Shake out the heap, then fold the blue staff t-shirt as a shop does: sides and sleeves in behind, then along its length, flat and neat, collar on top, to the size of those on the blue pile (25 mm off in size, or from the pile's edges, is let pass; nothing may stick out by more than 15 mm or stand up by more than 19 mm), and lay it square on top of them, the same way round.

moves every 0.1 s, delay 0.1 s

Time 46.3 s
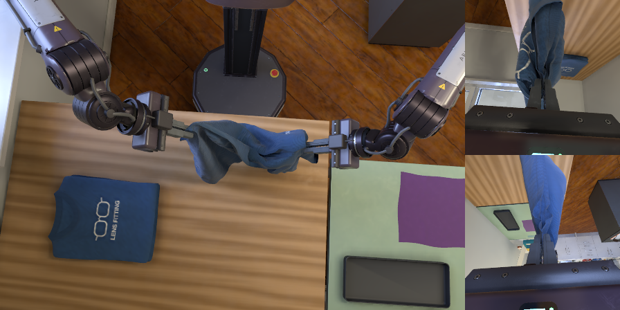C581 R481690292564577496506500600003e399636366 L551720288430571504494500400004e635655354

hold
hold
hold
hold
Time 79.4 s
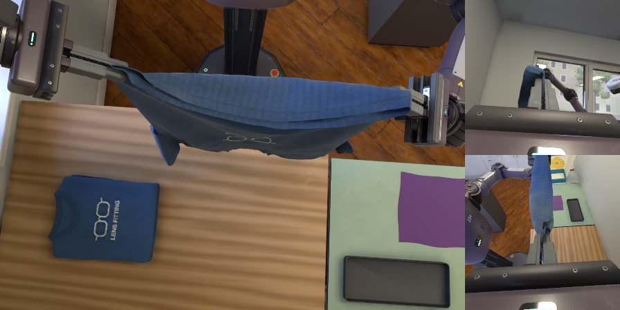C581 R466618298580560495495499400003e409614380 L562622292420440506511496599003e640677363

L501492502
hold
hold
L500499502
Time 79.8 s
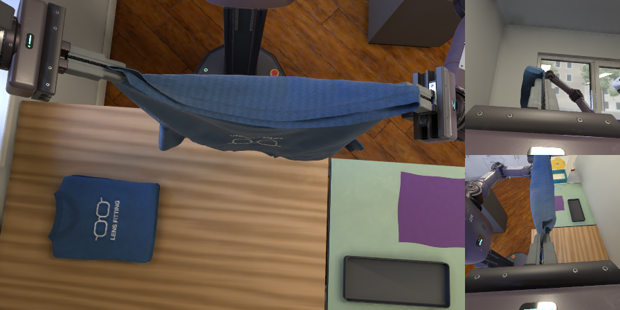C581 R465619298580560496495500400003e408615380 L563620292420440504506499600003e641675365

hold
hold
L499499502
R500499502
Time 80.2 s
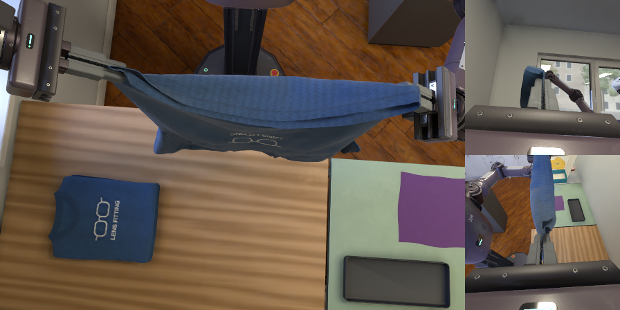C581 R465619298580560496495500400003e408615380 L563620292420440504506499600003e641675365

hold
L499499502
hold
hold
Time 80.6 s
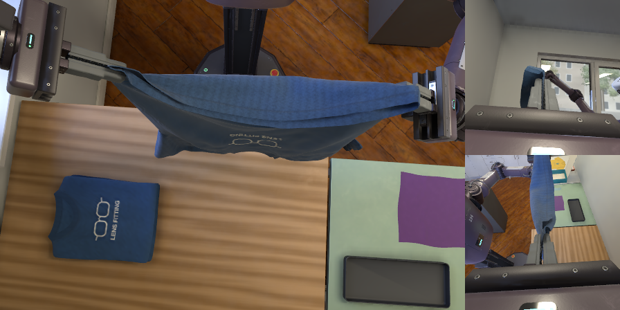C581 R465619298580560496495500400003e408615380 L563620292420440504506499600003e641675365

hold
hold
R499500502
R497500502 L501499502
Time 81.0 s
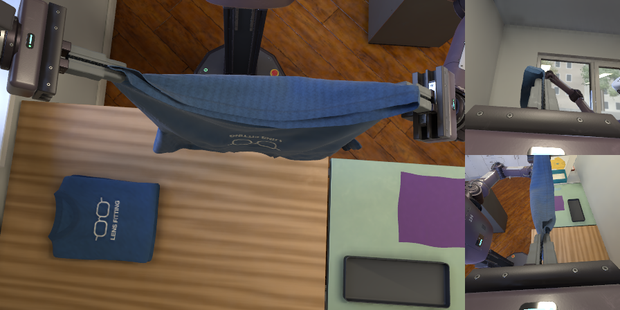C581 R465619298580560496495500400003e408615380 L563620292420440504506499600003e641675365

R495499502 L503499502
R494499502 L504499502499500501500
R494499503 L504499501
R495499503501501500500 L504500501
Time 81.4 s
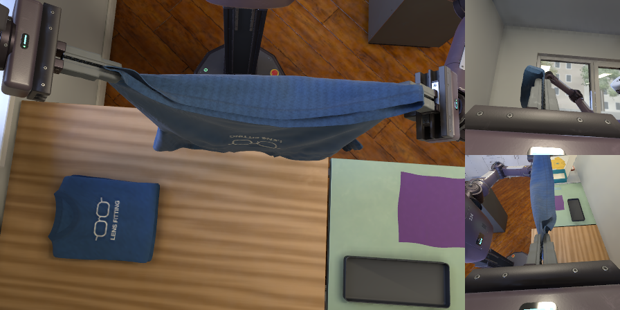C581 R463619298580560496495500400003e409614381 L564620292420440505506500600003e641675365

R495500502 L504499502
R494500502 L504499502
R494499502 L504499502
R494499502 L504499502
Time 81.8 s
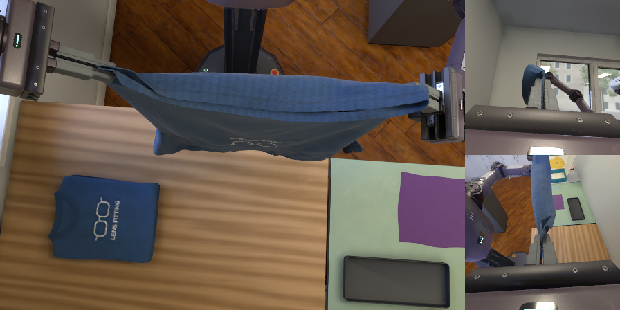C581 R461619298580560495494500400003e409614382 L566620292420440505506500600003e641675365

R495500502 L504499502
hold
hold
hold
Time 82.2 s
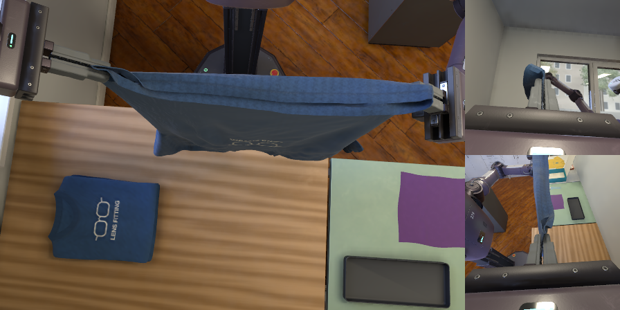C581 R460619298580560495494501400003e409614382 L567620292421440505506500600003e641675366

hold
hold
R499499502
hold
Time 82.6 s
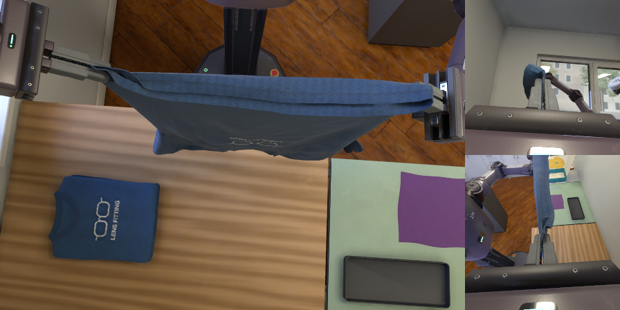C581 R460619298580560495494501400003e409614382 L567620292421440505506500600003e641675366

hold
hold
hold
hold
hold
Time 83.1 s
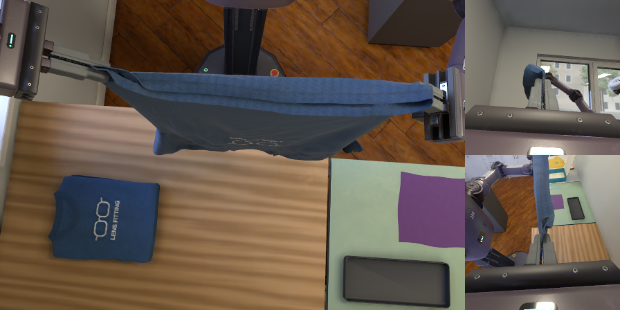C581 R460619298580560495494501400003e409614382 L567620292421439505506500600003e641675365

hold
hold
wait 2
R500504505 L500504505
R502528521e480518507 L500528521
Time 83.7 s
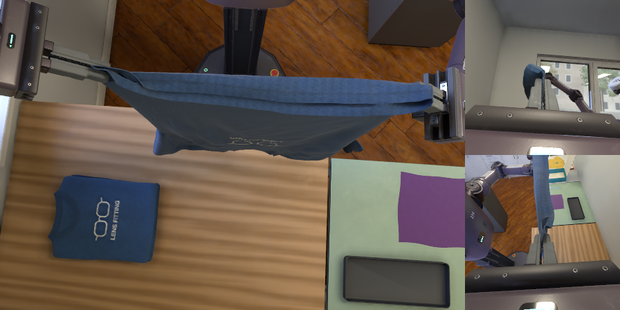C581 R460619298580560495494501400003e409614382 L567620292421439505506500600003e641675365

R504554539e459546511 L500554538
R502560546e455562510 L499560545
R499537530 L498536531
R499509506 L498508507
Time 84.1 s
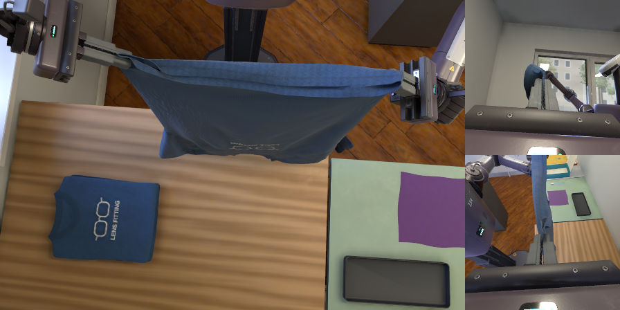C581 R461640313580559495493500400003e394632387 L568641306421439504505500600003e645673377

R500482473 L499483474
R500463447 L499465448
R500455437e555443466 L500456438
R500466457e540467477 L500466456
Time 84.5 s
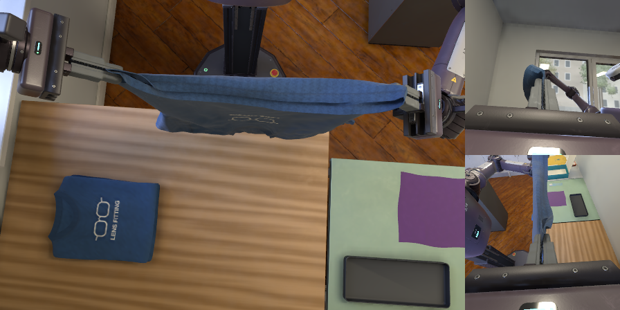C581 R460630299580560496494501400003e402622380 L566631292420440505506500600003e642677369

R498483488 L499482486
R497508520 L498507520
R498534545e461534514 L498533545
R499550555e451555517 L500549553
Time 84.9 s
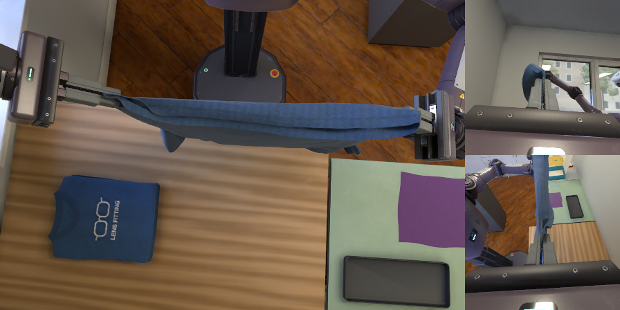C581 R461629294580560495494501400003e409615377 L567630288421439505506500600003e640679362

R500555551 L502554550
R502544534 L502543535
R503521513 L502521514
R502494488 L501495488
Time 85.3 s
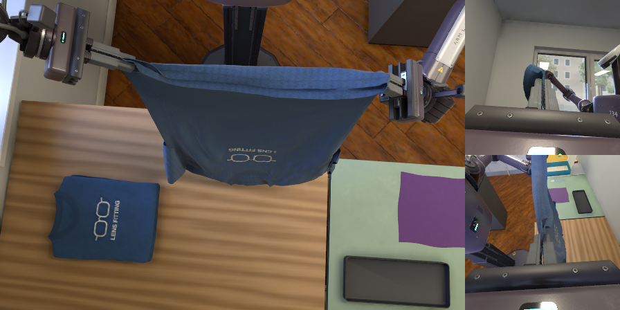C581 R460648314580559495493500400003e390640387 L567649308420440504505500600003e645675377

R500468463 L500470463
R499454449 L499454449e486512460
R499452447e554441470 L498451447
R499468468 L498467468
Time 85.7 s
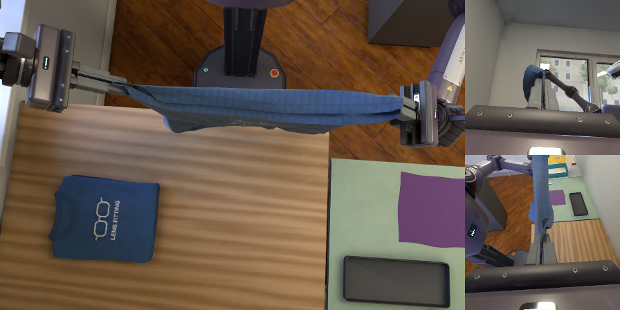C581 R460634296580560496494501400003e401624378 L566635290421440505506501600003e641679367

R498489497 L499489495
R498517526 L499517525
R498541547e455547516 L499541546
R499553554 L500552553
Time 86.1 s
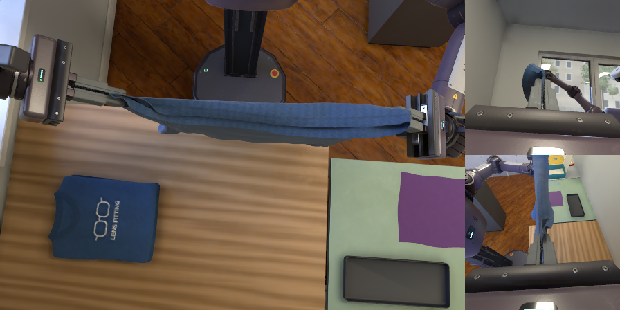C581 R461635296580560495494500400003e405620377 L567636290421439505506500600003e640680363

R500554549 L502553549
R502537530 L502537530
L502513509
R502484484 L502484484
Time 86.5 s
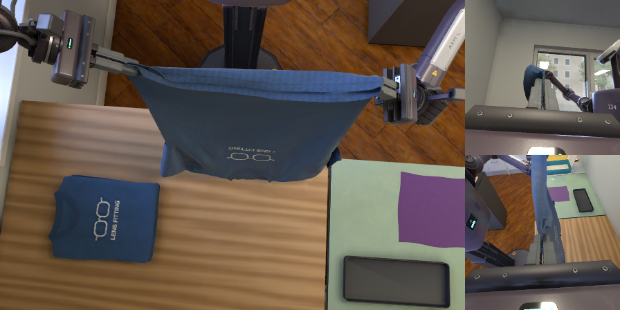C581 R460653314580559495493500400003e388644387 L567654308421439504505500600003e644677376

R500460467 L500461466
R500465473500500501500e523460483 L499465473
R501485491 L500484491
hold
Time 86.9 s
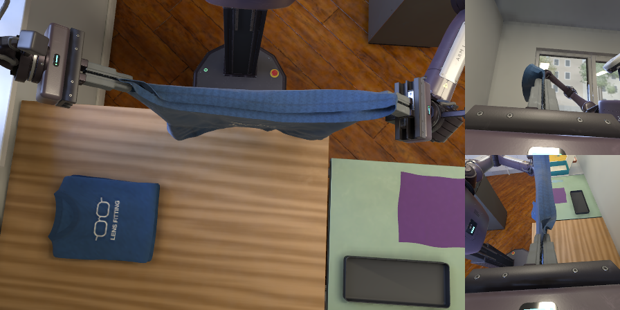C581 R461642302579561496494501400003e396631381 L567643296421439505506500600003e642679370

hold
hold
hold
hold
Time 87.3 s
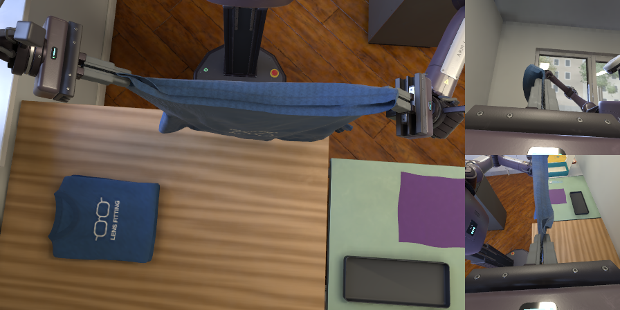C581 R461641304580560495494500400003e396630381 L567642298420440505506501600003e643678370

hold
hold
hold
R499498505
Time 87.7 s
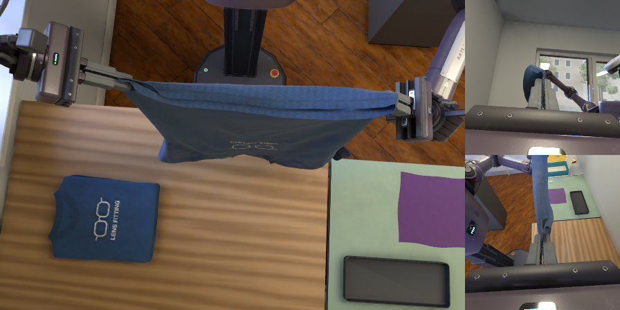C581 R461641303580560495494501400003e396630381 L567642297421439505506500600003e643679370

R498498505 L500499504
hold
hold
hold
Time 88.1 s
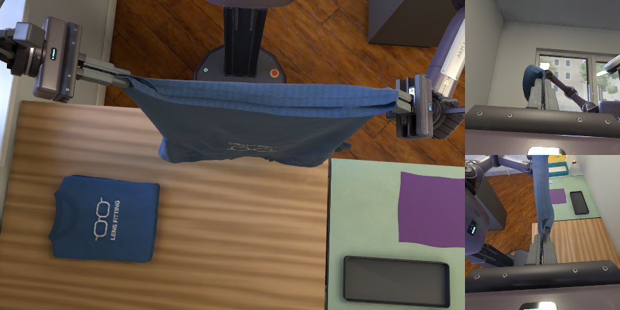C581 R460641304580560495494500400003e396630381 L567642297420440505506500600003e643678371

L500499502
hold
hold
hold
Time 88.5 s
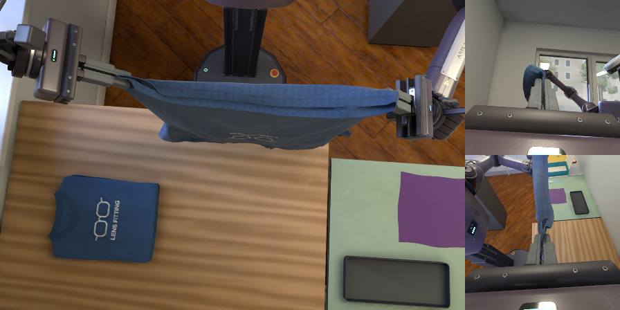C581 R460641304580560495494500400003e396630381 L567642297421440505506500600003e643678371

hold
R500500501
hold
hold
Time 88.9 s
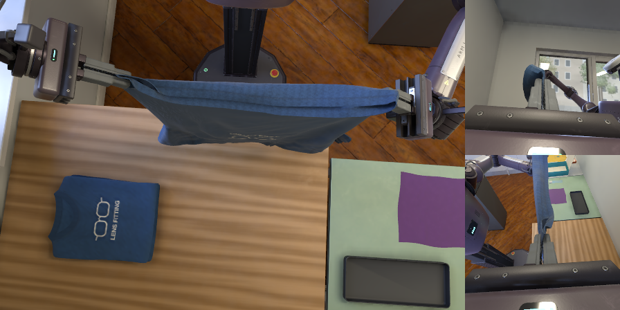C581 R460641304580560495494500400003e396630381 L567642297421440505506500600003e643678371

hold
hold
hold
hold
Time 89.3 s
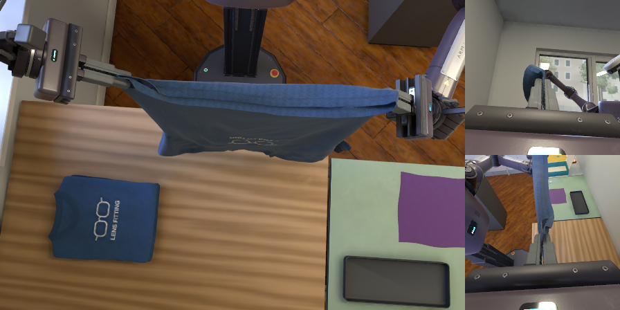C581 R460641304580560495494500400003e396630381 L567642297421440505506500600003e643678371

hold
hold
hold
hold
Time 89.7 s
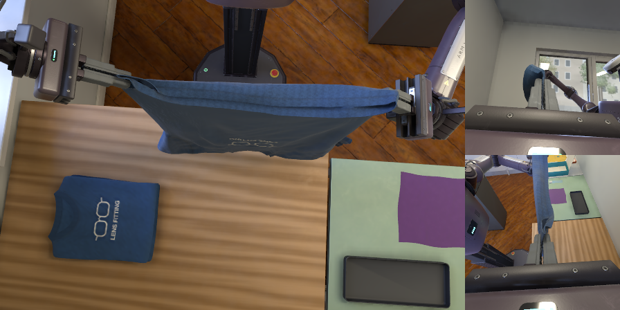C581 R460641304580560495494500400003e396630381 L567642297420440505506500600003e643678371

hold
hold
hold
hold
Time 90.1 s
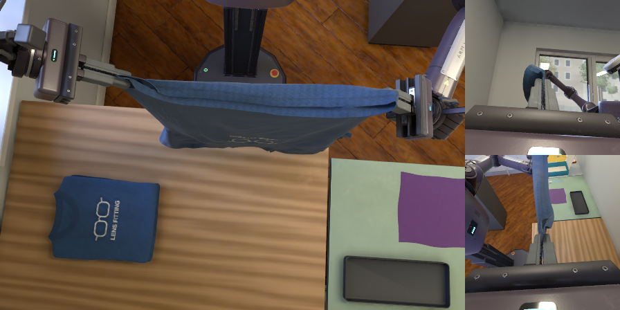C581 R460641304580560495494500400003e396630381 L567642297421440505506500600003e643678371

hold
hold
hold
hold
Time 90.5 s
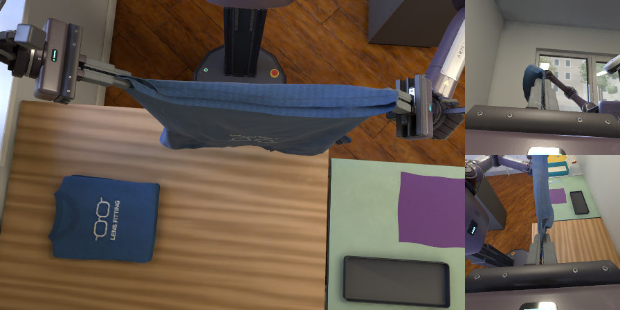C581 R460641304580560495494500400003e396630381 L567642297421440505506500600003e643678371

hold
hold
hold
hold
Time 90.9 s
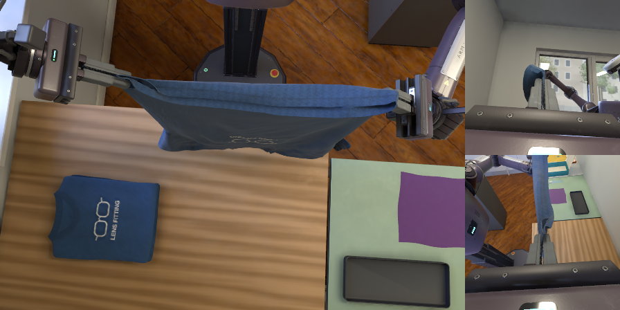C581 R460641304580560495494500400003e396630381 L567642297421440505506500600003e643678371

hold
hold
hold
hold
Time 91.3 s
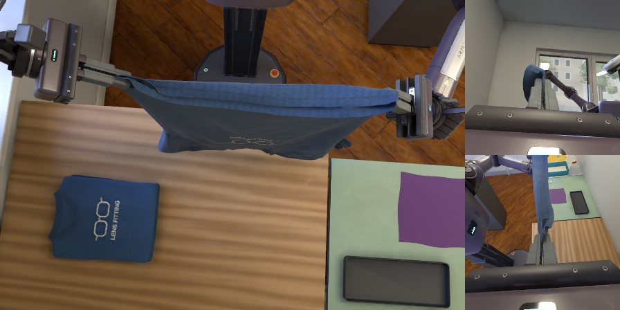C581 R460641304580560495494500400003e396630381 L567642297421440505506500600003e643678371

hold
hold
hold
hold
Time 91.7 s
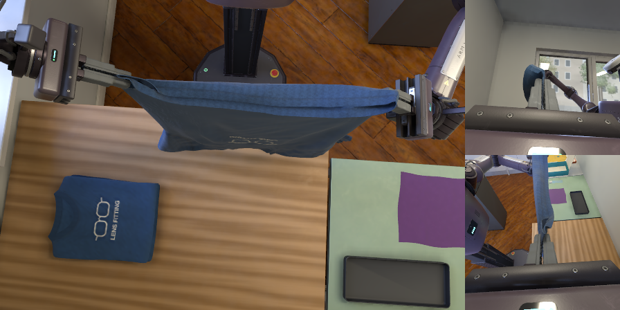C581 R460641304580560495494500400003e396630381 L567642297421440505506500600003e643678371

hold
hold
hold
hold
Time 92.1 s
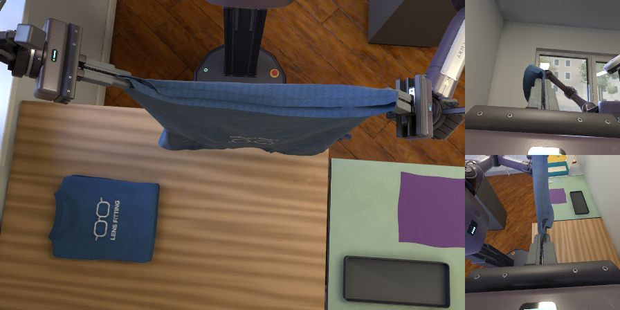C581 R460641304580560495494500400003e396630381 L567642297421440505506500600003e643678371

hold
hold
hold
hold
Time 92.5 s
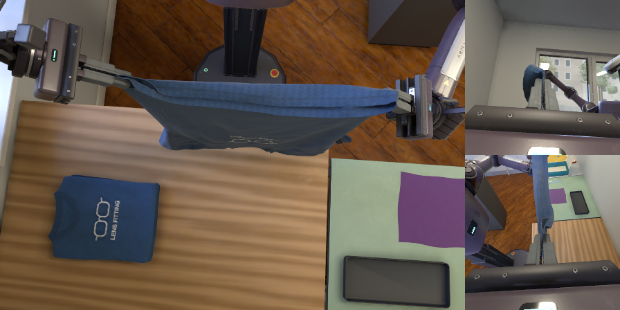C581 R460641304580560495494500400003e396630381 L567642297421440505506500600003e643678371

hold
hold
hold
hold
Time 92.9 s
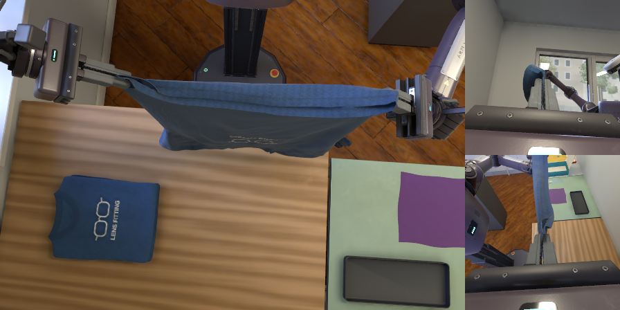C581 R460641304580560495494500400003e396630381 L567642297421440505506500600003e643678371

hold
hold
hold
hold
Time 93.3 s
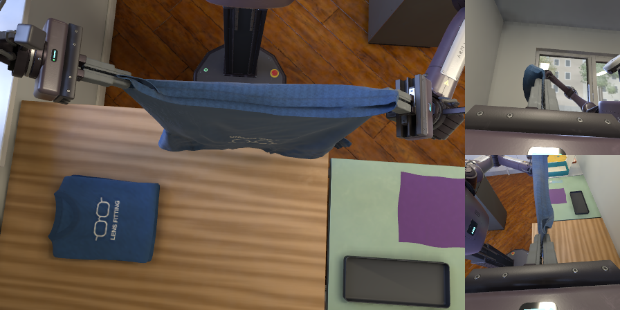C581 R460641304580560495494500400003e396630381 L567642297421440505506500600003e643678371

hold
hold
hold
hold
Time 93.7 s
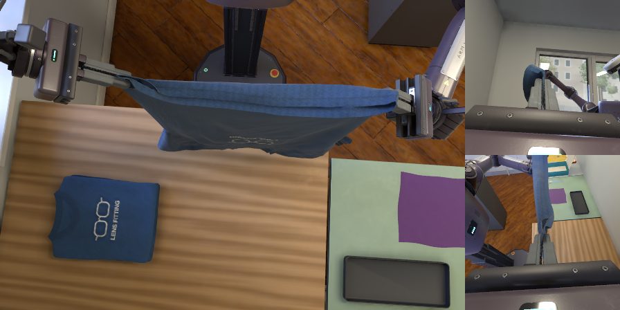C581 R460641304580560495494500400003e396630381 L567642297421440505506500600003e643678371

hold
hold
hold
hold
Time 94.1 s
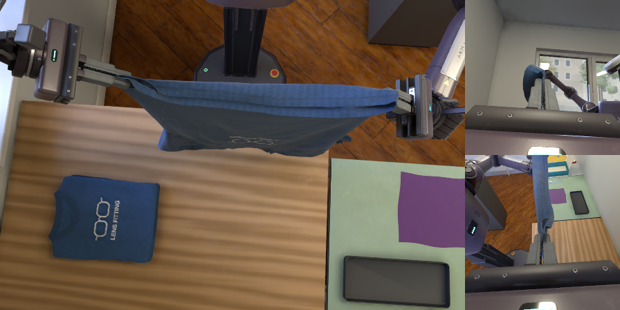C581 R460641304580560495494500400003e396630381 L567642297421440505506500600003e643678371

hold
hold
hold
hold
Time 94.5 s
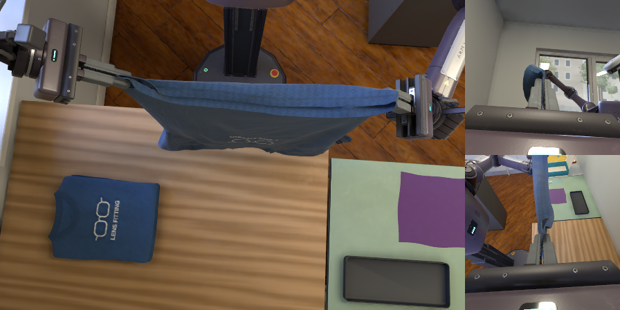C581 R460641304580560495494500400003e396630381 L567642297421440505506500600003e643678371

hold
hold
hold
hold
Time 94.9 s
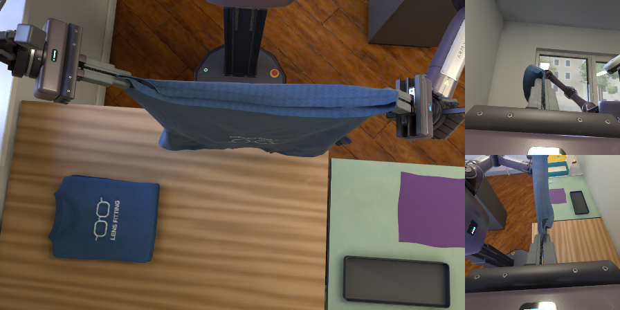C581 R460641304580560495494500400003e396630381 L567642297421440505506500600003e643678371

hold
hold
hold
R501499508 L501500508
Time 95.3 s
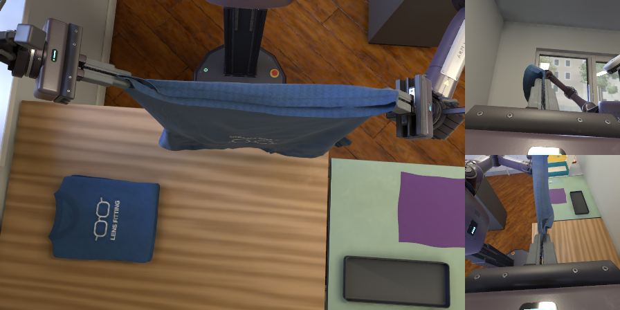C581 R460641304580560495494500400003e396630381 L567642297421440505506500600003e643678371

R503499515 L503500515
R504498524 L504500523
R505497530 L505501529
R506498532 L506501532
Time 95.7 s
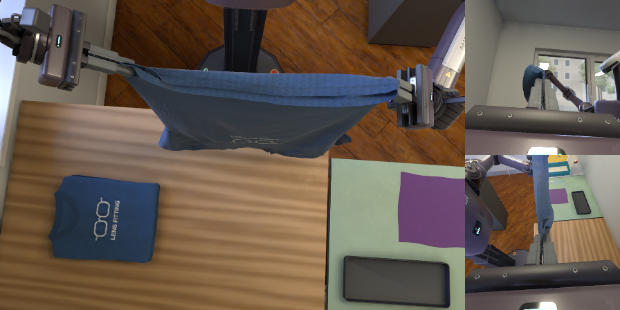C581 R462641311580560495494500400003e393634384 L568642304420440505506500600003e644675375

R506499531 L507501531
R506498529 L506502530
R506498528 L506502529
R506499529500499500500 L506502529
